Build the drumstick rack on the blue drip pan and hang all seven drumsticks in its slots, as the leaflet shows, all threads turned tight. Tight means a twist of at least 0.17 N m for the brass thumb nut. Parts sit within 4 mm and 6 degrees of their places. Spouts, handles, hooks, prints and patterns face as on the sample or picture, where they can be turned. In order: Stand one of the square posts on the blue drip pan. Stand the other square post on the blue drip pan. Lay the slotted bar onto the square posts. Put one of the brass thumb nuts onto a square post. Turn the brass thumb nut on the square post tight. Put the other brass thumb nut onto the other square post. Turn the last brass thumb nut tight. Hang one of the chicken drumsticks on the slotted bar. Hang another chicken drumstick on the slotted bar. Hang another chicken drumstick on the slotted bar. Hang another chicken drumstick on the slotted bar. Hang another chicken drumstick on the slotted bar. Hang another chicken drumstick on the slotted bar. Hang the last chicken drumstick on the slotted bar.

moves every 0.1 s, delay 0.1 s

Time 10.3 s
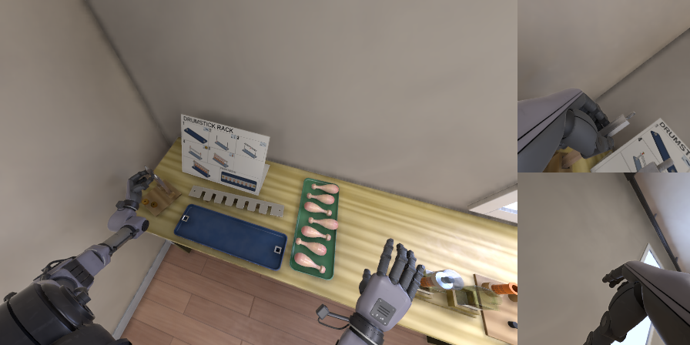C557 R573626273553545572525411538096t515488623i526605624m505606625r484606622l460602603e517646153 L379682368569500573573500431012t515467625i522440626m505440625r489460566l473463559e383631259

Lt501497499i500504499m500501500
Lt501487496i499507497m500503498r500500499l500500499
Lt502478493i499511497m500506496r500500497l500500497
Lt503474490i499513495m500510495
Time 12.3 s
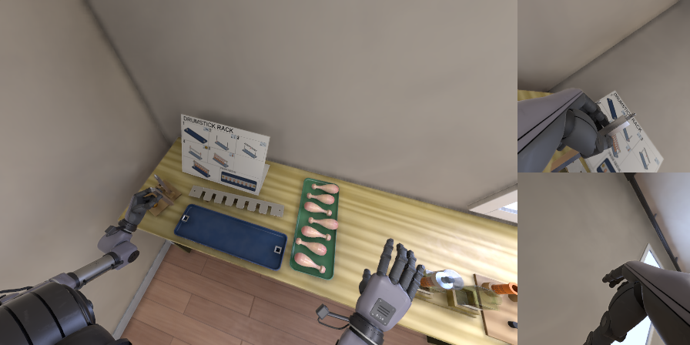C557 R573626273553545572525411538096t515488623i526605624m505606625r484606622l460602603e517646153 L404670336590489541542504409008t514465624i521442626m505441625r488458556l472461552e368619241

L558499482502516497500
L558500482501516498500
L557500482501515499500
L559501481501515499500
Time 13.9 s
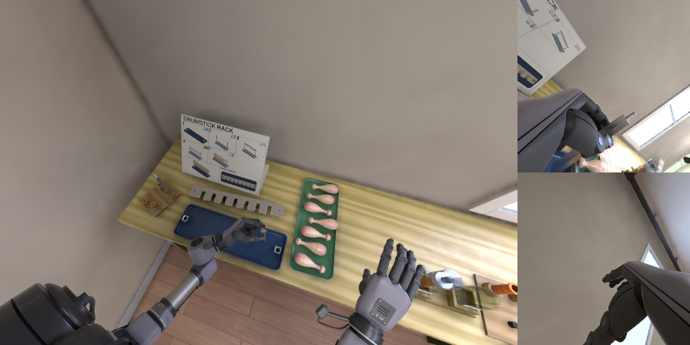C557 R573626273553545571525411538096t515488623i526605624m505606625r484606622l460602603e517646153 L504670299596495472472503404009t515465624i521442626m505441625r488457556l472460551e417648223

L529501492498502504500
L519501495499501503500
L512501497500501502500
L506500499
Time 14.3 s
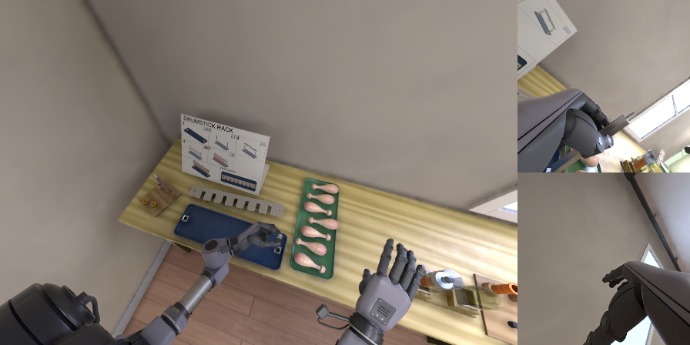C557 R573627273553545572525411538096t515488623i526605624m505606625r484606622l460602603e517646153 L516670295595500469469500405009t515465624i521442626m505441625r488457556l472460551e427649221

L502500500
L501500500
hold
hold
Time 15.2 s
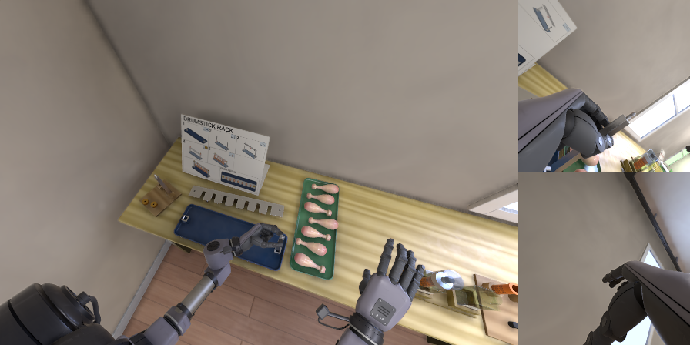C557 R573627273553545572525411538096t515488623i526605624m505606625r484606622l460602603e517646153 L517672295595499470470500405009t515465624i521442626m505441625r488457556l472460551e428649220

L500505499
L500506500500499500500
L501506500
L501505499500499499500
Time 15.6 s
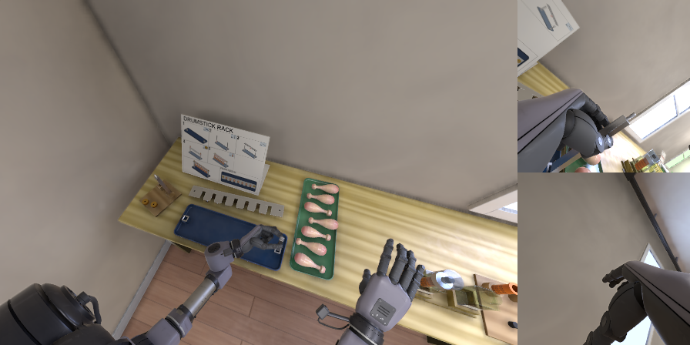C557 R573627273553545572525411538096t515488623i526605624m505606625r484606622l460602603e517646153 L517674294596499471471500404008t514465624i521442626m505441625r488457556l472460551e430649220

L500505500
L500505500
L500506500
L500506500
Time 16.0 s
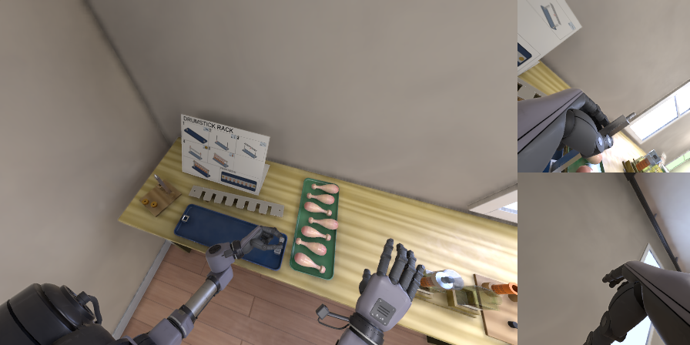C557 R573626273553545572525411538096t515488623i526605624m505606625r484606622l460602603e517646153 L517677294596498472472500404008t514465624i521442626m505441625r488457556l472460551e431649220

L500505500
L500505500
L500505500
L500505500
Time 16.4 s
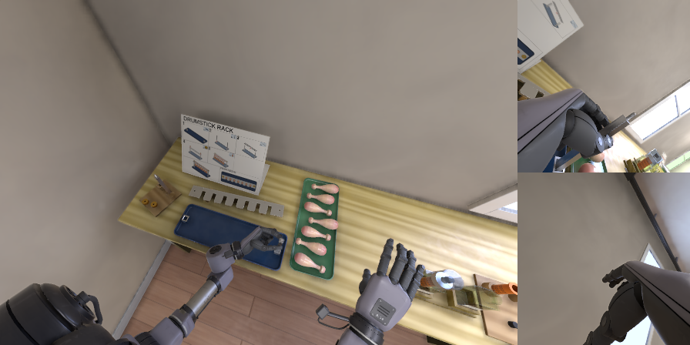C557 R573627273553545572525411538096t515488623i526605624m505606625r484606622l460602603e517646153 L517679294596498472472500404008t514465624i521442626m505441625r488457556l472460551e431649221

L500506500
L500506500
L500505501
L500505500
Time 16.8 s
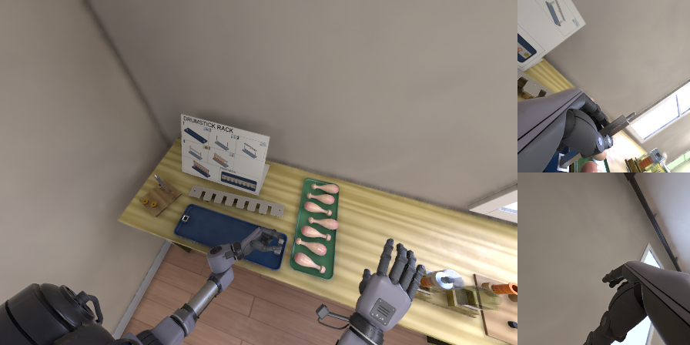C557 R573626273553545572525411538096t515488623i526605624m505606625r484606622l460602603e517646153 L517681294596498472472500404008t514465624i521442626m505441625r488457556l472460551e432649222

L500505500
hold
hold
hold
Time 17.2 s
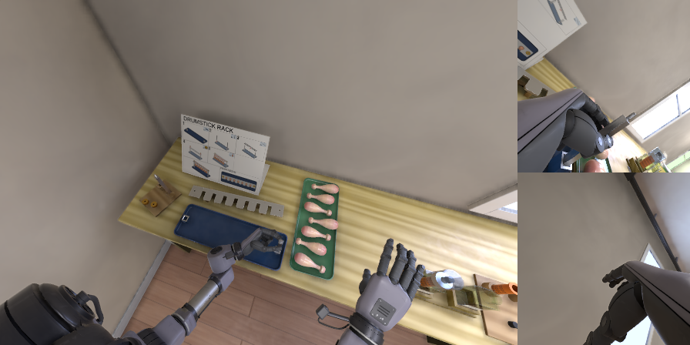C557 R573626273553545572525411538096t515488623i526605624m505606625r484606622l460602603e517646153 L517683294596498472472500404008t514465624i521442626m505441625r488457556l472460551e432650223

Lt503484495i499511496m500507497
L499500500t501495499i500503499m500502499
L498500501t500501500i500499500m500499500
L497500501
L489500504i500499500m500499500
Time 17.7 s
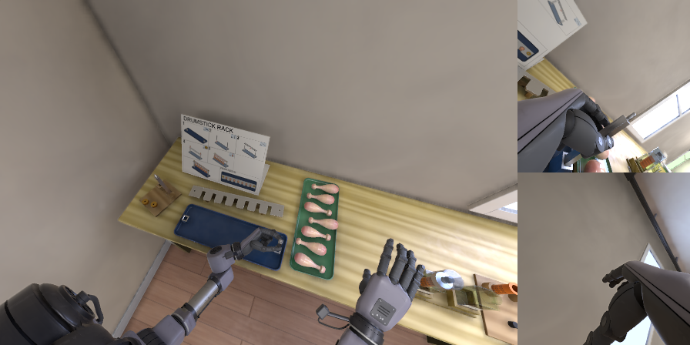C557 R573627273553545572525411538096t515488623i526605624m505606625r484606622l460602603e517646153 L516683294596498472472500404012t514467625i522441626m505440625r488457556l472460551e432650223

L478501507t500500499i500499500m500499500
L463501511500497499500t500503500i500497500m500497500
L452500514500492498500t500506500i501492499m500493500r500502503l500501503
L448500516500489497500t500509500i501491499m500490500r500501505l500501504
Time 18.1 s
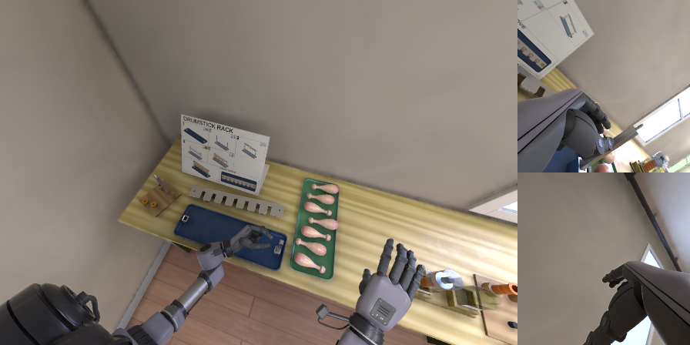C557 R573626273553545572525411538096t515488623i526605624m505606625r484606622l460602603e517646153 L504683298597497475475501403015t514468624i522438626m505438625r488457556l472460551e425649224

L445500519501486495500t501506500m500493500r500501505l500501504
L445500521502485495500m500497500r500501506l500501505
L446501521501484496500
L446502521501484496500r500502504l500501504
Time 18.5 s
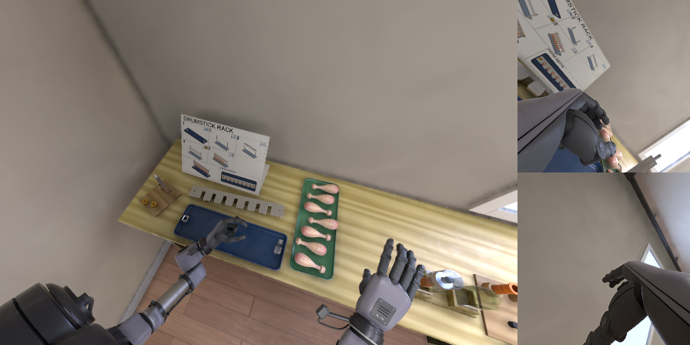C557 R573626273553545572525411538096t515488623i526605624m505606625r484606622l460602603e517646153 L480683308599491495495503400030t515475625i523430625m505430625r489459563l473461556e412647224

L447501521502484497500r500501502l500501502
L446499522502484498500
L446497522502484498500r500500501
L446496522502483499500
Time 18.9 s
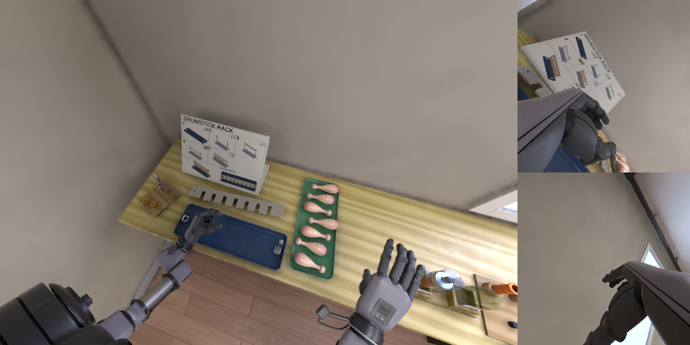C557 R573626273553545572525411538096t515488623i526605624m505606625r484606622l460602603e517646153 L456683318598487517518506402030t515476625i523430625m505430625r489460566l473462559e402643225

L448496522502484500500
L448497522500484500500
L448499522499483500500
L447501520497483500500
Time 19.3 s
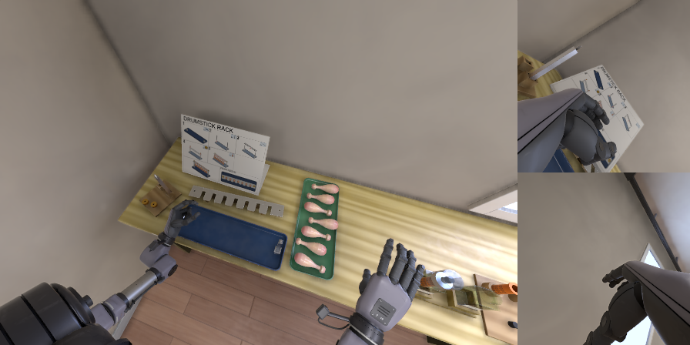C557 R573626273553545572525411538096t515488623i526605624m505606625r484606622l460602603e517646153 L433681328591487539541508409030t515476625i523430625m505430625r489460566l473462559e392638229

L447502520496484500500
L447502521496484501500
L447502521496484501500
L449502520495484502500
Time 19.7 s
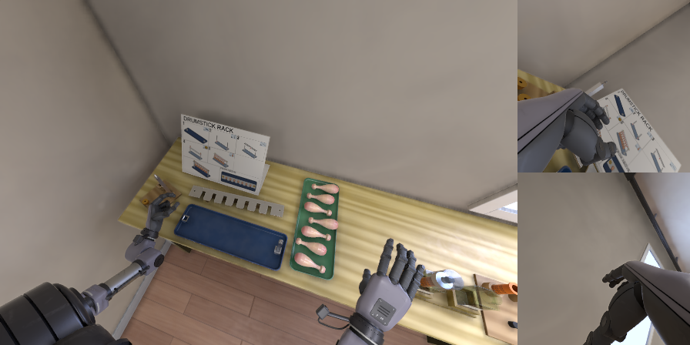C557 R573626273553545572525411538096t515488623i526605624m505606625r484606622l460602603e517646153 L409681338579490560561504421030t515476625i523430625m505430625r489460566l473462559e382632234

L453501518494486503500
L462500515495489502500
L469501512496490502500
L479501507497493501500
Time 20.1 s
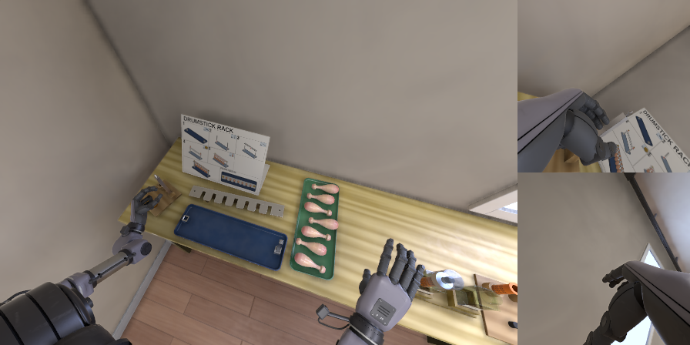C557 R573627273553545572525411538096t515488623i526605624m505606625r484606622l460602603e517646153 L390682346567497574574501433030t515476625i523430625m505430625r489460566l473462559e374625241

L487501504497496501500
L493500503
L498500501500499500500
hold
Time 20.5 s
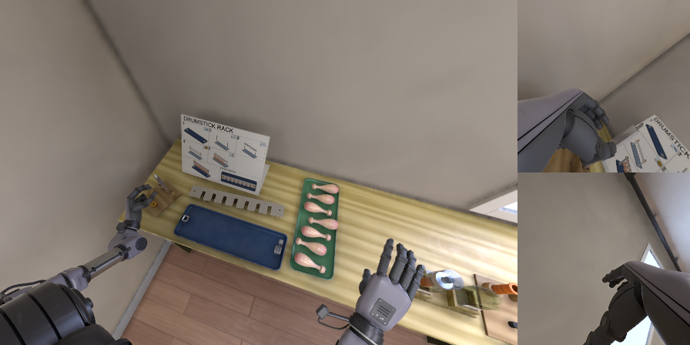C557 R573627273553545572525411538096t515488623i526605624m505606625r484606622l460602603e517646153 L384682348563501577577500437030t515476625i523430625m505430625r489460566l473462559e371622243

hold
L506500507500499500500
L511499514
L514499517500499500500
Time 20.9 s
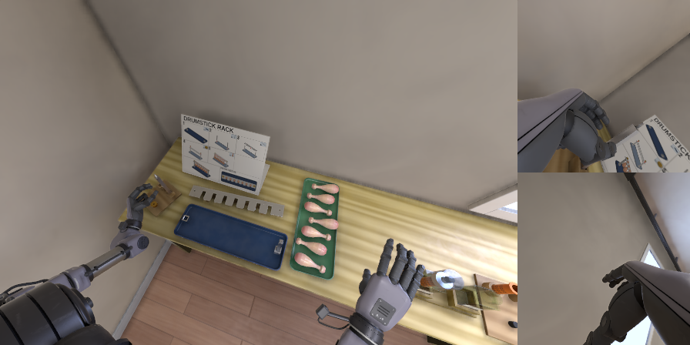C557 R573627273553545572525411538096t515488623i526605624m505606625r484606622l460602603e517646153 L386682350562500578578500438030t515476625i523430625m505430625r489460566l473462559e372623244

L513500516
L512500514500499500500
L510500512
L505500507
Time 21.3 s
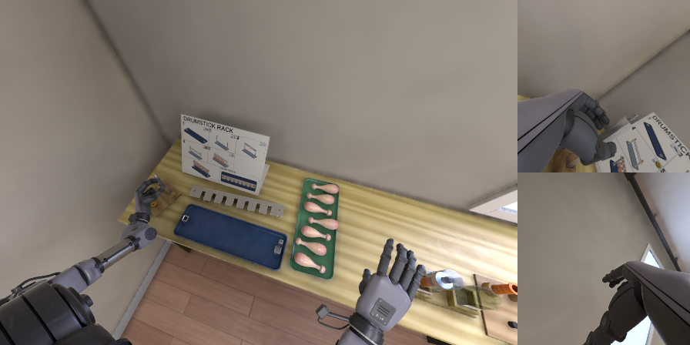C557 R573626273553545572525411538096t515488623i526605624m505606625r484606622l460602603e517646153 L391682356561500579579500439030t515476625i523430625m505430625r489460566l473462559e375626247

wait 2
L500500500
Lt500498500i500501500m500501500
Lt500494500i500504500m500505500
hold
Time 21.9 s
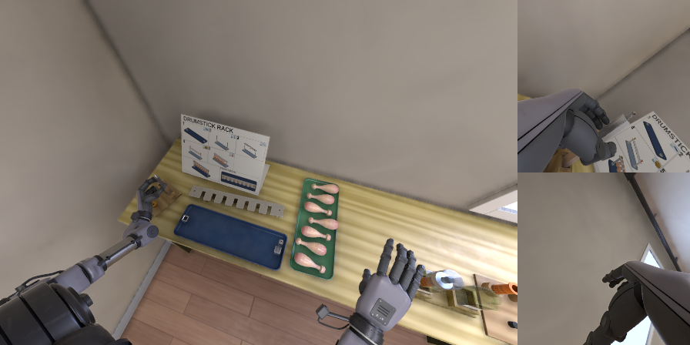C557 R573626273553545572525411538096t515488623i526605624m505606625r484606622l460602603e517646153 L392682358561500579579500439030t515475625i523430625m505430625r489460566l473462559e376627248

Lt500495500i500504500m500505500
Lt500495500i500504500m500505500
Lt500496500i500504500m500505500
Lt500495500i500505500m500505500
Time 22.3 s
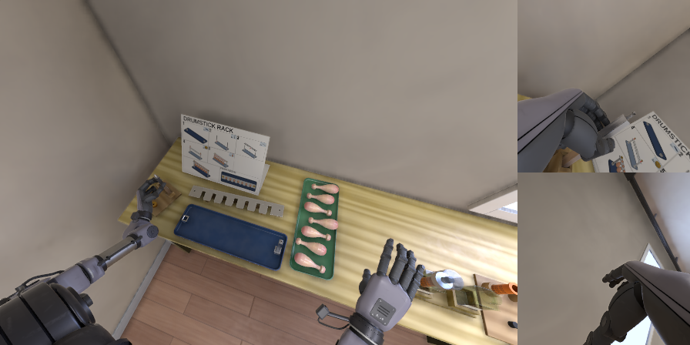C557 R573626273553545572525411538096t515488623i526605624m505606625r484606622l460602603e517646153 L392682358561500579579500439018t515469625i522435625m505437625r489460566l473462559e376627248

Lt500495500i500505500m500505500
Lt500500499i500505500m500501500
Lt500500499i500503500m500500499
Lt501489497i500503499m500505498r500500499
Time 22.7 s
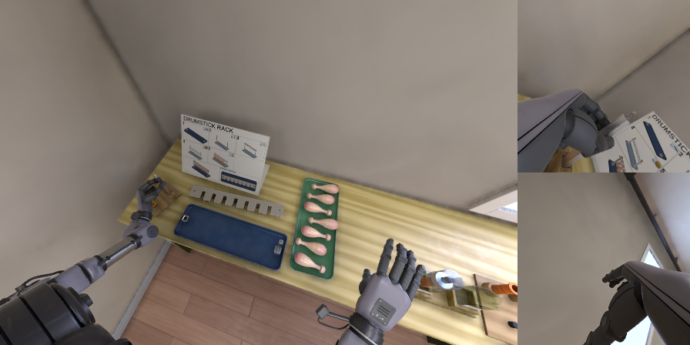C557 R573626273553545572525411538096t515488623i526605624m505606625r484606622l460602603e517646153 L392682358561500579579500439012t515467625i522440626m505440626r489460566l473462559e376627248

Lt502479493i500506497m500509496r500500497l500500497
Lt503474491i499510496m500511495
Lt502477491m500512495r500500497
L500498500i499511496r500500497l500500498
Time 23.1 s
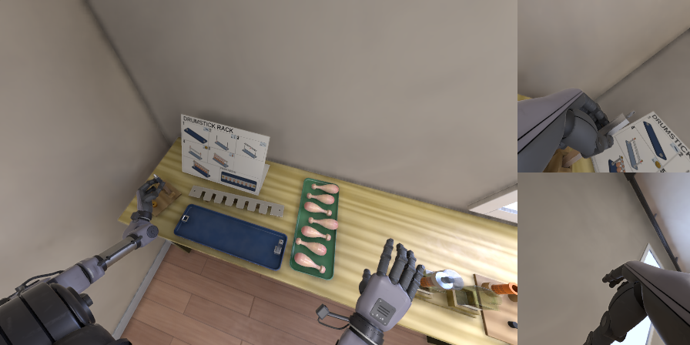C557 R573626273553545572525411538096t515488623i526605624m505606625r484606622l460602603e517646153 L392682358561500579579500439009t515464624i522440625m505440625r489460564l473462557e376627248

L499488500l500500498
L499478501m500512494r500500497l500500498
L500473501
L504473497501499500500r500499497l500499498
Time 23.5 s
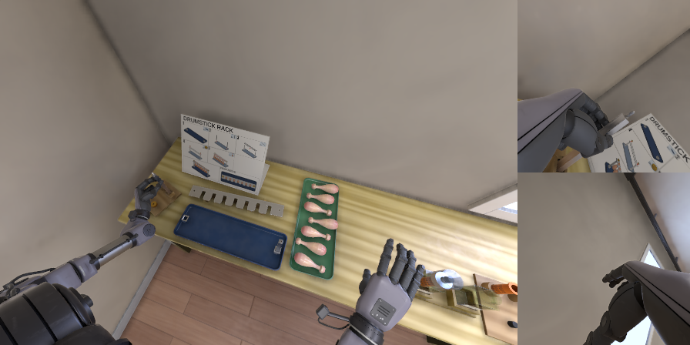C557 R573626273553545572525411538096t515488623i526605624m505606625r484606622l460602603e517646153 L392677358561500579579500439009t515464624i522440625m505441626r489460561l473462555e371622249

L514479485502497500500
L524486471504494499500
L534496459503491498500t503478491r500499498l500499498
L539504453501489498500
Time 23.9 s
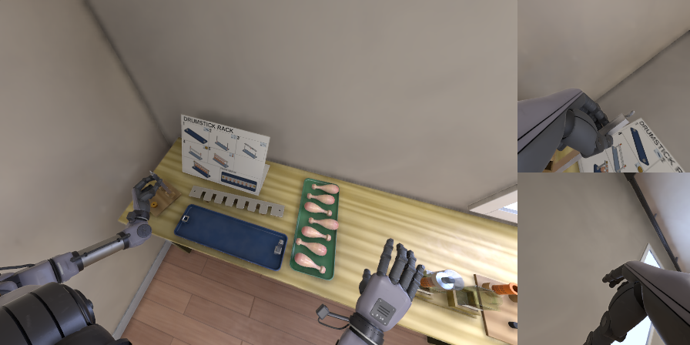C557 R573627273553545572525411538096t515488623i526605624m505606625r484606622l460602603e517647153 L397668351557498582582501443008t515464624i522440625m505441625r488459558l473461553e365614248

L539506454499488498500
L535505458498488499500r500499499l500499499
L528503469498489501500
L520502479498490502500
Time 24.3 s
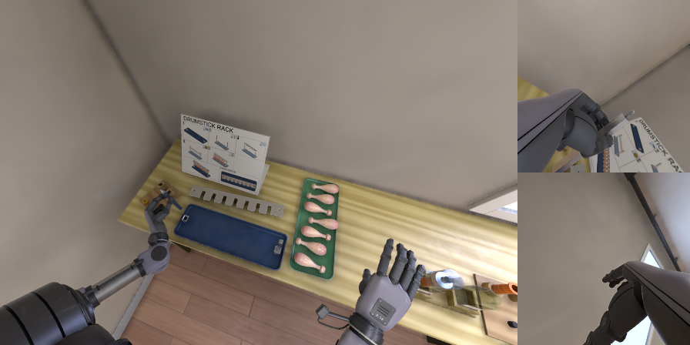C557 R573626273553545572525411538096t515488623i526605624m505606625r484606622l460602603e517646153 L413670332540498591591499460008t515464624i522440625m505441625r488458556l472460551e376626227

L511501489499494502500
L504501496
L500501500501500500500
hold
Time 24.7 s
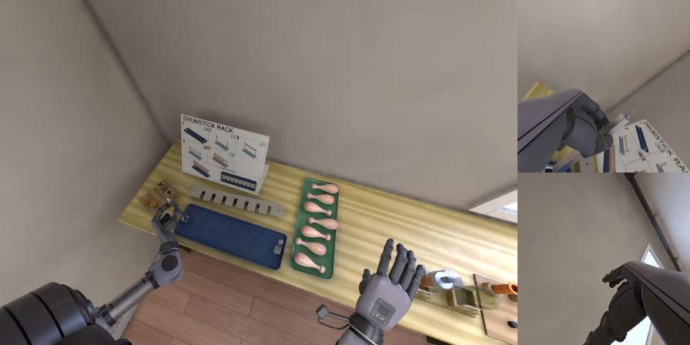C557 R573626273553545572525411538096t515488623i526605624m505606625r484606622l460602603e517646153 L418671326531501595595500469008t515464624i522440625m505441625r488457556l472460551e385631218

L500500500
hold
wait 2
L500501500500499500500
L500503500500497501500
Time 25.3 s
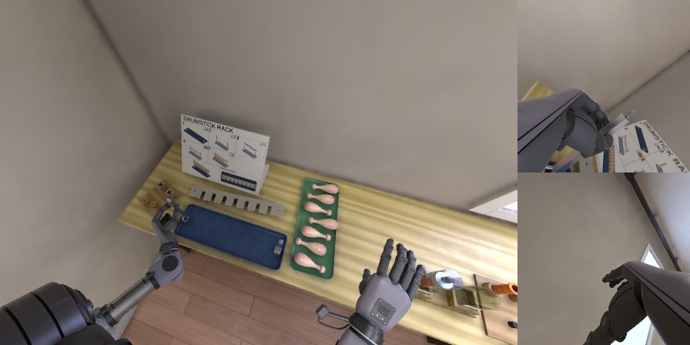C557 R573626273553545572525411538096t515488623i526605624m505606625r484606622l460602603e517646153 L418671326531500595595500469008t515464624i522440625m505441625r488457556l472460551e385631218

L501505500500496501500
L501505500500496501500
L500505500500495501500
L500505500500496501500
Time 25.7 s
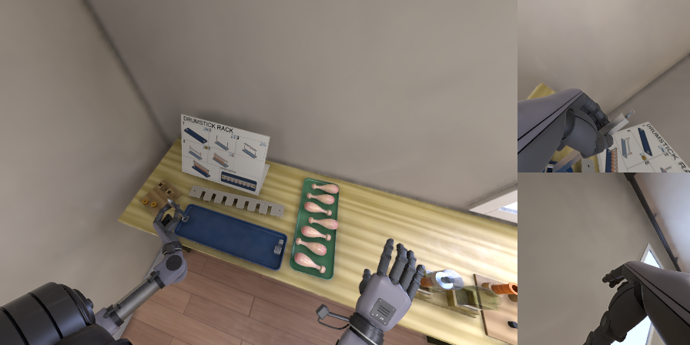C557 R573626273553545572525411538096t515488623i526605624m505606625r484606622l460602603e517646153 L418673326526501597597501474008t515464624i522440625m505441625r488457556l472460551e389634218

L501506500
L500506499
L500505499499499500500
L500505500
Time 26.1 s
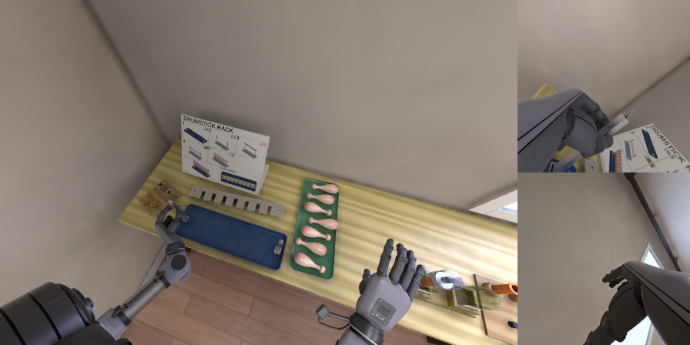C557 R573626273553545572525411538096t515488623i526605624m505606625r484606622l460602603e517646153 L418675326522501597597502477008t515464624i522440625m505441625r488457556l472460551e393636217

L500506501
L500505501
L500505500
L500506500t503479492i499512496m500513494
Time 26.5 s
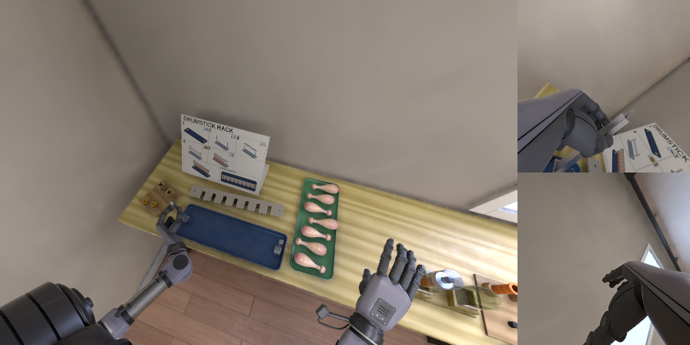C557 R573626273553545572525411538096t515488623i526605624m505606625r484606622l460602603e517646153 L418678326522501598598502478008t515464624i522440625m505441625r488457556l472460551e394637218

L500506500
L500505500
L500505500
L500506500
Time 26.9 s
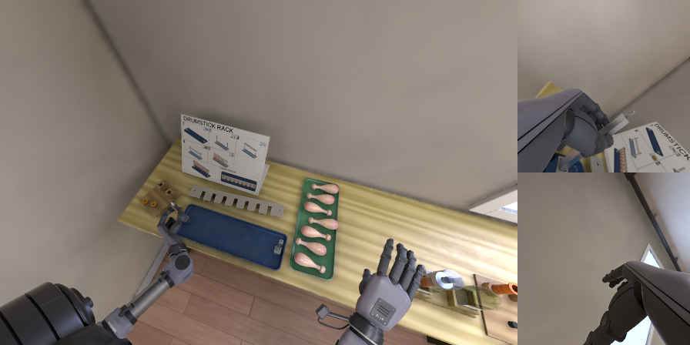C557 R573626273553545572525411538096t515488623i526605624m505606625r484606622l460602603e517646153 L418680326522502598598502478008t515464624i522441625m505441625r488457556l472460551e396638218

L500505500
L500505500
L500505500
hold
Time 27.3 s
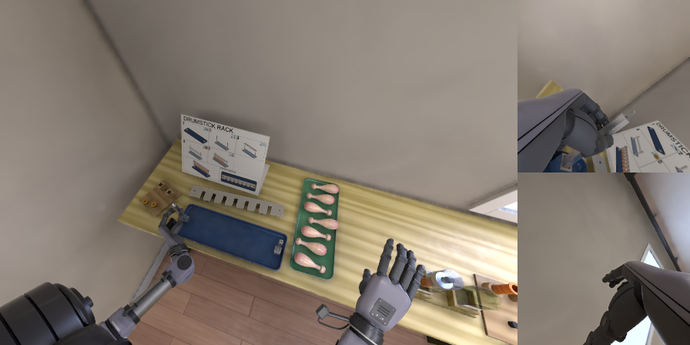C557 R573627273553545572525411538096t515488623i526605624m505606625r484606622l460602603e517646153 L418683326522502598598502478008t515464624i522441625m505441625r488457556l472460551e397639218

hold
hold
L500501499t502486495i499507497m500508496
Lt500497499i500502499m500502499
L499501498t500501500i500499500m500499500
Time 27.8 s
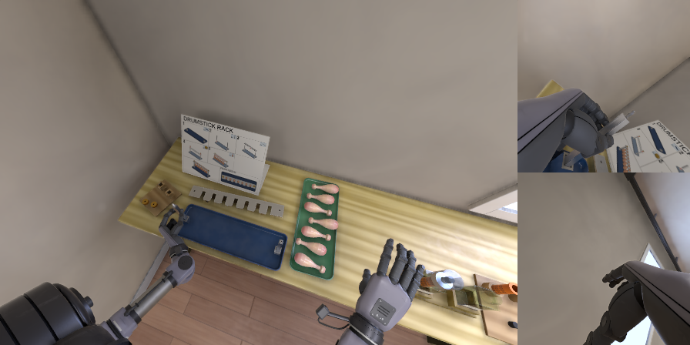C557 R573627273553545572525411538096t515488623i526605624m505606625r484606622l460602603e517646153 L418683326522501598598502478009t516465624i522440625m505441625r488457556l472460551e398639218

L499501496
L497500488i500499500m500499500
L495499479t500501500i500499500m500499500
L494500476t500503500i500496500m500496500
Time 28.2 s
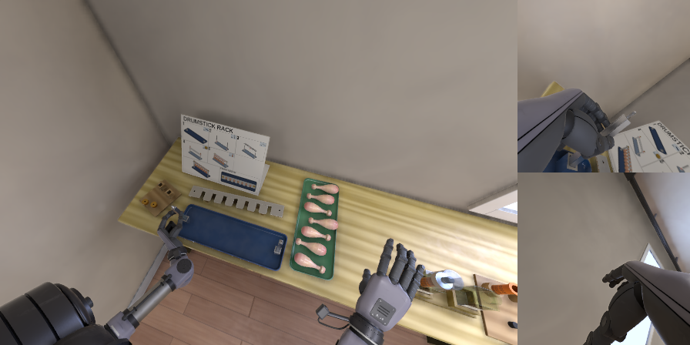C557 R573626273553545572525411538096t515488623i526605624m505606625r484606622l460602603e517647153 L417683322522502598598502478013t516466625i522439625m505439626r488457556l472460551e398638216

L495500479t500508500i501493500m500493500r500501504l500501503
L498499488501500500500t500510500i501491500m500491500r500502506l500501504
Lm500493500r500503507l500501504
L500500500r500501506l500501505
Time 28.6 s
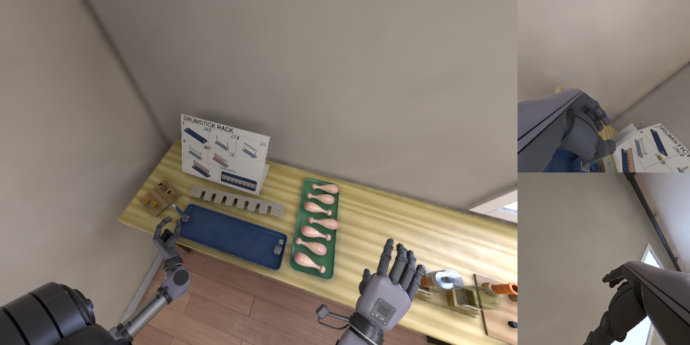C557 R573626273553545572525411538096t515488623i526605624m505606625r484606622l460602603e517646153 L416683315522501598598502478031t515476625i523430625m505430625r489460561l473461554e398636209

Lr500500504
Lr500500503l500501504
Lt499501500i500499500
Lt500507501i501492502m500507495
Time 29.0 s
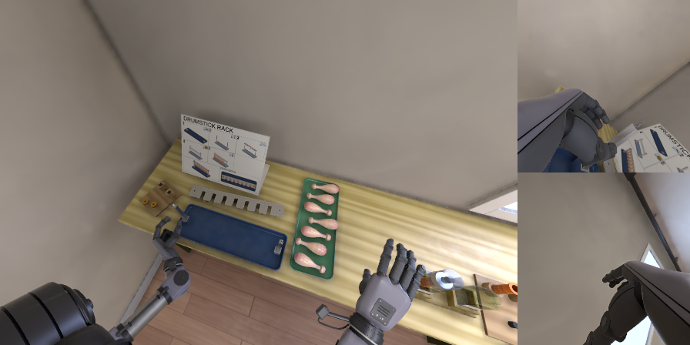C557 R573626273553545572525411538096t515488623i526605624m505606625r484606622l460602603e517646153 L416683315522501598598502478033t515477625i523429625m505429626r489460565l473462559e398636209

Lt500518501i502480502m500519482
Lt500528500i503472500m500527462
Lt500528497i503475497m500518461
Lt500519497m500508470
